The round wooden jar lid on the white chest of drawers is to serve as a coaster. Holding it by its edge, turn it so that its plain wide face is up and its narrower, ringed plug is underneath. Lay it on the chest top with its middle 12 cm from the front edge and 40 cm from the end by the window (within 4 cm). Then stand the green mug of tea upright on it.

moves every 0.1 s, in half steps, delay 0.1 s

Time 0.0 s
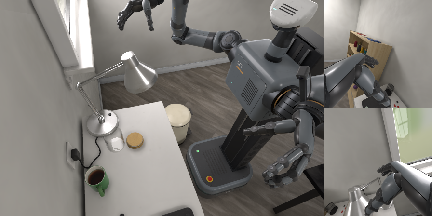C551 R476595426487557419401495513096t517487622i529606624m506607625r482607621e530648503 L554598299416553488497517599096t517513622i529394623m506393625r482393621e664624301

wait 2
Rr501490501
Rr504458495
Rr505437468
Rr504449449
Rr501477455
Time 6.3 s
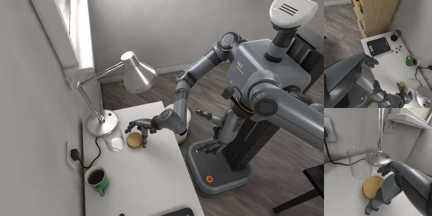C551 R472709371463587467428496570092t517492623i528600625m506601625r487540567e538687452 L532629333439567543488439578096t517513622i529394623m506393625r487460567e631606289

Rt500511500i499490500m500488500
Rt500502500i500499500m500499500r500501499
Rt500509501i500499501m500497500r500500497
Rt500517502i500496501m500493500
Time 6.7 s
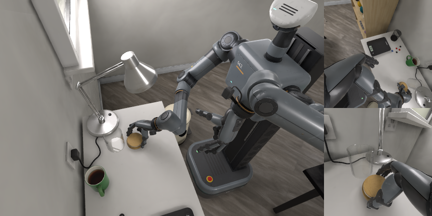C551 R472710371463587467428496570077t517499624i528591625m506594625r487540567e538687452 L532629333439567543488439578096t517513622i529394623m506393625r487460567e631606289

Rt500518501i500494501m500492500r500500497
R499498502t500517500i499492500m500489499r500500497
R503486503498500499500r500500497 L495508503503500499500
R508472507496500501500t501516500r500500497 L492518506504500499500
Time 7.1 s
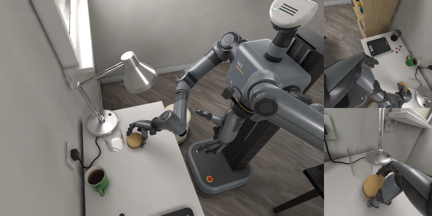C551 R472710371463587467428496570075t516501624i528591625m506595624r487540562e538687452 L532629333439566543488438578096t517513622i529394623m506393625r487460567e630605289

R513464511491496501500t502517501m500490500r500500497e497502524 L489526509508500501500
R517464512482494503500e501506536 L488530511510500501500
R519468512476490503500r500501497 L486536512511498499500
R522474511472488504500 L483540514513498500500
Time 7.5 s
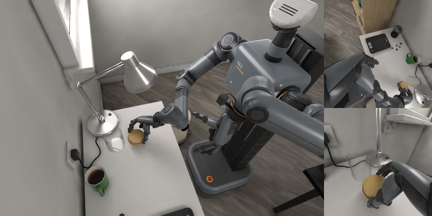C551 R475702373463582457426502567075t517501624i528590625m506594624r487540559e539688459 L529635335439564547488433574096t517513622i529394623m506393625r487460567e629606289

R522480511467488504500 L481544515515498500500
R524482510465488506500t501518500r500501499 L480550517516498501500
R526482510465486506500 L479552519518498502500
R527484508467486506500 L479552521519498500500
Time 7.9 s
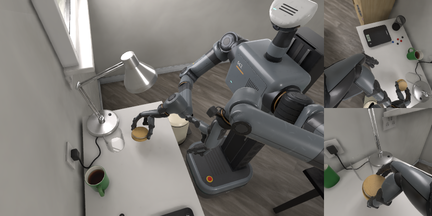C551 R480697374466567434419515557075t517501624i528590625m506594624r487542557e547694471 L525646339438558554487425565096t517513622i529394623m506393625r487460567e627607288

R527486508467486506500e537514556 L479552521521498500500
R527488507465486504500e539512554 L477552520521498500500
R530490505465486504500e546514548 L479550519521498500500
R530490505465488506500e551514544 L481548519523496501500
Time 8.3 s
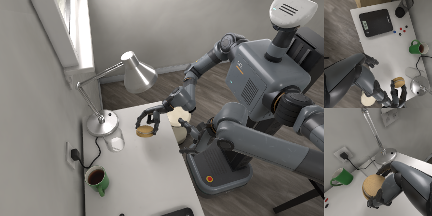C551 R487693375472546416413525543075t517501624i528590625m506594624r487542557e556697483 L519657344438549561486416552096t517513622i529394623m506393625r487460567e622609287

R530490505465488506500 L481542519523496501500
R528490505465486506500 L481540519523498501500e480504498
R527492502465486506500 L483536520523498501500
R527490500465486506500 L485532520523498501500
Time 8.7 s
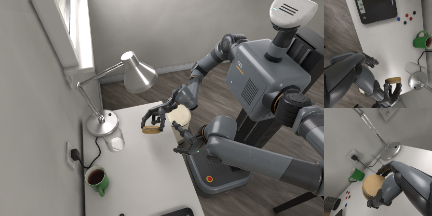C551 R494690375480521404408530526075t517501624i528590625m506594624r487542557e568700490 L515666348436537567485408536096t517513622i529394623m506393625r487460567e618611286

R528488498465486504500 L488528517521498500500
R526488498465486504500 L489524515521496500500
R522488497465486506500e568522477 L491520516520496502500
R520486496465488506500e562522469 L493516517518498502500
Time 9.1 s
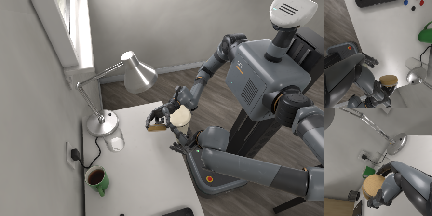C551 R500687374490495401405532508075t517501624i528590625m506594624r487542557e581704488 L512672352435526571484403521096t517513622i529394623m506393625r487460567e615614285

R519482493465488506500e544516472 L494512513516500501500
R517480493467486504500e532512472 L494508511515500500500
R513480492469488505500e523510474 L494506511515498500500
R511480493472490504500 L497506510513498500500
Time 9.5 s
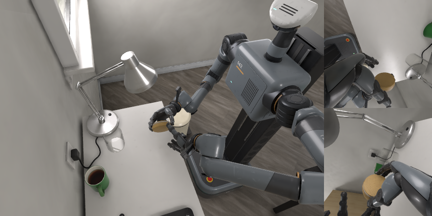C551 R505681373501469405404527490075t517501624i528590625m506594624r487542557e589707482 L511674355434517573485402508096t517513622i529394623m506393625r487460567e613616284

R509482492476490503500 L498504508510498501500
R504482493478492503500 L498502506508498501500
R502484492482494503500 L500500506506500500500
R502488494487494500500 L501500504506500500500
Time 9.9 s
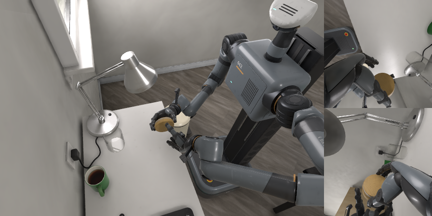C551 R506677371508453412405522479075t517501624i528590625m506594624r487542557e589708477 L510675357433511573485401501096t517513622i529394623m506393625r487460567e613618284

R501494498
hold
hold
L494498513
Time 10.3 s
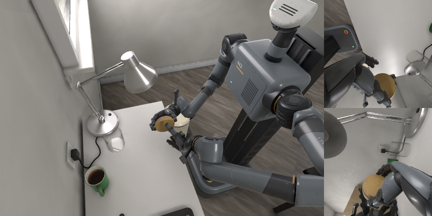C551 R507676371510449414405521476075t517501624i528590625m506594624r487542557e589708477 L510675357433509574485401498096t517513622i529394623m506393625r487460567e613618284

L486496525500498500500
R500500500 L482496532
L485498533498498499500t500497501i500502501m500503500
L491500529t500492502i499508501m500508500
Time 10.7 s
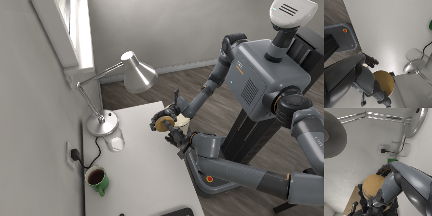C551 R507676371510449414405521477075t517501624i528590625m506594624r487542557e589708477 L507674363432509573485401498096t517513622i529394623m506393625r487460567e606618285

R502498501499500502500 L493498521t500488502i499511501m500512500
L496498511t500490501i499511500m500512500
L501500504500500500500t500499500i500504500m500501500
Lt500496501i500498500m500498500r500500499
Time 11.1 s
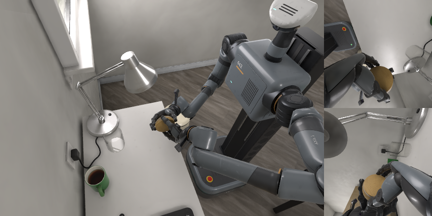C551 R507676371510449414405521477075t517501624i528591625m506595624r487542557e589708477 L506674367432510572485401499081t517504623i528407625m506406625r487460567e604618285

Lt500488502i500501501m500501500r500500497
Lt500480502i500506501m500507500
L500502500t500481502i500506501r500500497
Lt501481501i499508501m500508500r500500497
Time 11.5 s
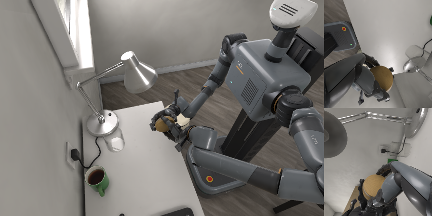C551 R507676371510449414405521477075t516501624i528590625m506595624r487542557e589708477 L506674367432509572485401499079t517501624i528406625m506406625r487460564e604618285

Lr500500497
R500500500 Lr500500497
Lt501481501r500500497
hold
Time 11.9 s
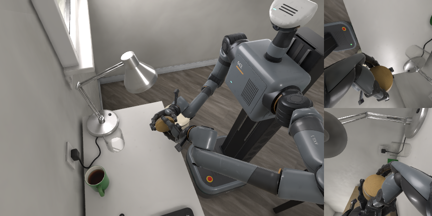C551 R507676371510449414405520477075t516501624i528590625m506595625r487542557e589708477 L506674367432509572485401499078t516501624i528407625m506406625r487460560e604618285

Lr500499498
R500500500
hold
Lt502481501r500499499
hold
Rt503516501i500494501r500501500
R500498500t501508501i500497500m500495500
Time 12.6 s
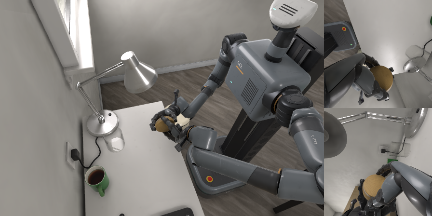C551 R507676371510449414405521477075t516501624i528591625m506595625r487542557e589708477 L506674367432510572485401499078t517501624i528407625m506406625r487458557e603618285

R500496500t499500500i500500499m500500501r500499500
R500494500t500499500i500501500m500501500r500499500
Rt500499500i500502500m500502500
Rt501498500i500502500m500502499
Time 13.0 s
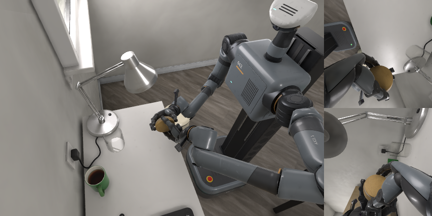C551 R507675371510449414405520477079t516499624i528592625m506597625r487542557e589708477 L506674367432510572485401499078t517501624i528406625m506406625r487458557e604618285

Rt500497500i500503500m500502500
Rt501491499i501511500m500508500r500499504
Rt501490498i501512499m500509500r500499505
Rr500499505
Ri500503499r500500506
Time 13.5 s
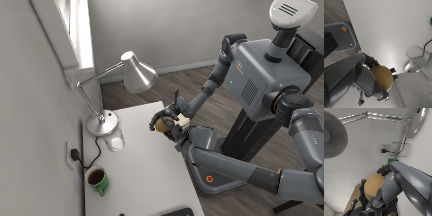C551 R507675371510449414405520477096t516489623i529604624m506606625r487541561e589708477 L506674367432510572485401499078t517500624i528406625m506406625r487458557e603618285

Rr500500505
hold
hold
hold
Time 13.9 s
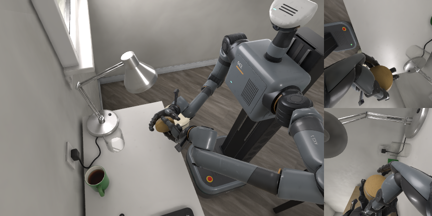C551 R507676371510449414405520477096t517487622i529606623m506607624r487541566e589708477 L506674367432510572485401499078t517500624i528406625m506406625r487458557e603618285

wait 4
R498500506 L501502492
R497500516 L502504482497502501500
R495500528 L503506476491504501500
R492500537 L502506475485506501500
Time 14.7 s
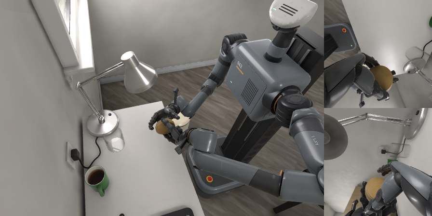C551 R506676374510449414405521477096t517487622i529606623m506607624r487541566e589707480 L506675363433511573485401502078t517500624i528406625m506406625r487458557e605618285

R489500549 L498506479478508503500
R488502557 L497508478472510504500
R491504560 L497512476468512502500
R495502555 L497512476467512504500
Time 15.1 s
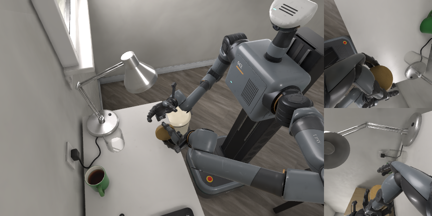C551 R504676386510450414405521477096t517487622i529606623m506607624r487541566e589704489 L506678358438525574489403523078t517500624i528406625m506406625r487458557e605616285

R499502550 L497512476465512504500
R503504543 L495514475465514504500
R506504533 L496514473465514504500
R512506523 L496514473465512504500
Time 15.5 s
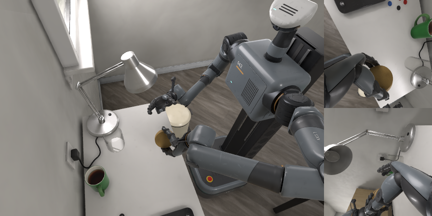C551 R504677396510449414405521477096t517487622i529606623m506607624r487541566e592701497 L505681352445542572496412548078t517500624i528406625m506406625r487458557e602613286

R511502512 L495514475465512504500
L495516475465514504500
R500500500 L495516475465514506500e482486509
L495518475465512504500
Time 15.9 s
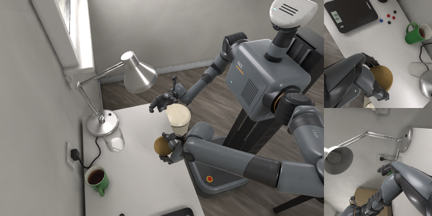C551 R506677397510449414405521477096t517487622i529606623m506607624r487541566e594700498 L505685347449556565504426567078t517500624i528406625m506406625r487458557e600612287

L497516478465512504500
L497516478465514504500
L496518480465514504500
L496518480465512506500
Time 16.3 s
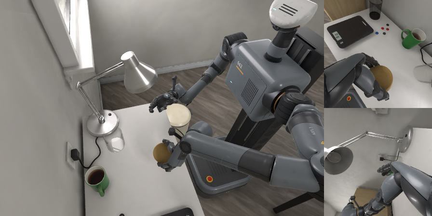C551 R506677397510449414405521477096t517487622i529606623m506607624r487541566e594700498 L504690341454572552516449585078t517500624i528406625m506406625r487458557e595610289

L497518482465512506500
L497518484465512504500
L498520487465512504500
L498520487465512504500
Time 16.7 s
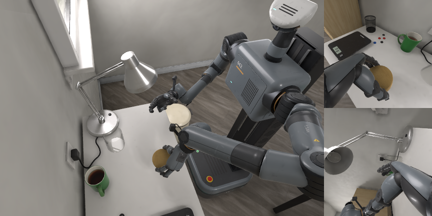C551 R506677397510449414405521477096t517487622i529606623m506607624r487541566e594701498 L503694336455582535526474593078t517500624i528406625m506406625r487458557e590609292

L497520489470512503500e470496514
L499520491473510504500
L501524492476508503500
L501532492480506502500
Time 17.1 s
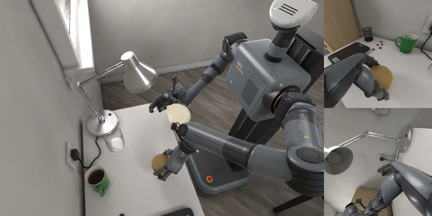C551 R506677397510449414405521477096t517487622i529606623m506607624r487541566e594700498 L502699334455587521534495594078t517500624i528406625m506406625r487458557e584610294

L500534494489504501500
L499530496496502501500
L501520496
L503508499
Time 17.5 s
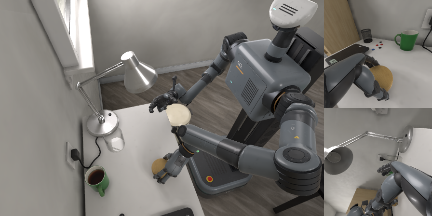C551 R506677397510449414405521477096t517487622i529606623m506607624r487541566e594700498 L502706332455587517536500593078t517500624i528406625m506406625r487458557e580613295

hold
L499500502
hold
L500500500
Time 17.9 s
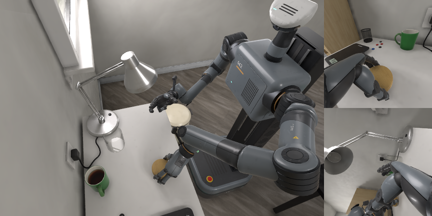C551 R506677397510449414405521477096t517487622i529606623m506607624r487541566e594700498 L502706332455587517536500593078t517500624i528406625m506406625r487458557e580613295

hold
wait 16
L500502500
L500506500
L500508500
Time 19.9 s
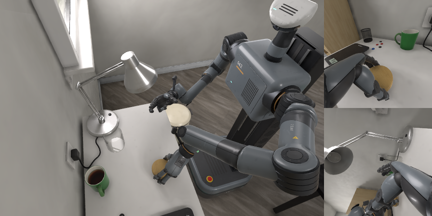C551 R506677397510449414405521477096t517487622i529606623m506607624r487541566e594700498 L502707332455587517536500593078t517500624i528406625m506406625r487458557e580613295

L500510500
L500510500
L502510501
L502510501
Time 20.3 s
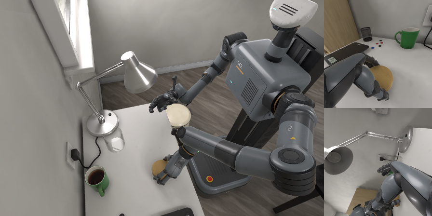C551 R506677397510449414405521477096t517487622i529606623m506607624r487541566e594700498 L502709332455587517536500593078t517500624i528406625m506406625r487458557e579615295

L500510500
L500500500
hold
Lt500483501i500509501r500499499
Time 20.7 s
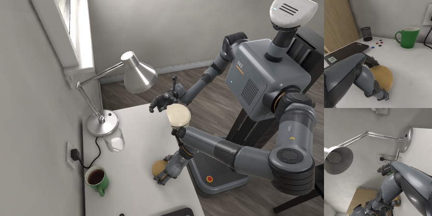C551 R506677398510449414405521477096t517487622i529606623m506607624r487541566e594700498 L502709332455587517536501593078t517500624i528406625m506406625r487458557e578615296

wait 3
Lt501485501i500508501m500507500
Lt501494501i500503500m500503500
Lt500501500i500499500m500499500
Lt500501500i500499500
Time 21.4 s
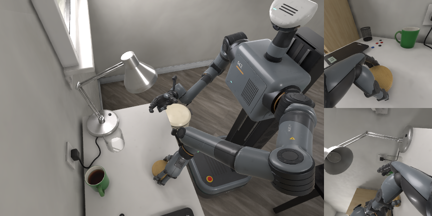C551 R506677397510449414405521477096t517487622i529606623m506607624r487541566e594700498 L502709332455587517536500593079t516501624i528406625m506406625r486457556e579615295

Lt500501500i500498500m500498500
Lt500501500i500498500m500497500
Lt500504500i500496500m500494500r500500501
Lt500508498i501492499m500487500r500501505
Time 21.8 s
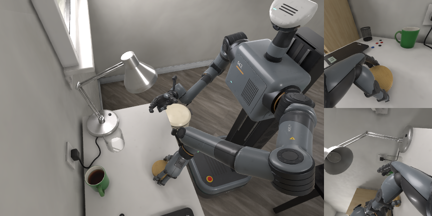C551 R506677397510449414405521477096t517487622i529606623m506607624r487541566e594700498 L502709332455587517536500593084t516503624i528403625m506403625r486457556e579615295

Lt501508498m500487499
Li500495499m500489499r500501505
Lm500499500r500501505
Lm500503501r500501504
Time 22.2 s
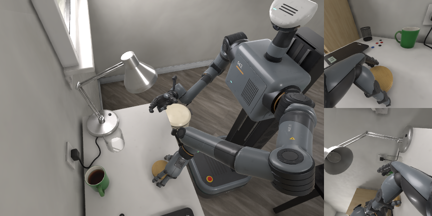C551 R506677397510449414405521477096t517487622i529606623m506607624r487541566e594700498 L502709332455587517536500593096t517511622i529395624m506389624r487458561e579615295

Lt500501500r500501504
Lm500502500r500501502
hold
hold
hold
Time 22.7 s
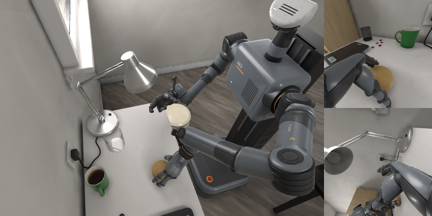C551 R506677397510449414405521477096t517487622i529606623m506607624r487541566e594700498 L502709332455587517536500593096t517513622i529396624m506393625r487460566e579615295

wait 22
L503480497
L504462495
L495448488
L485440483500504500500
